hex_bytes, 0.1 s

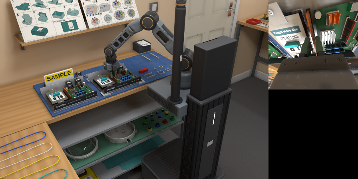R -173 883 1644, 0 100 1, 84 0 54, 17. Base. Camera 1810, -1 52 85, 100 2 0

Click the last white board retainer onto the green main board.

8057FE72F80080080065B800800800
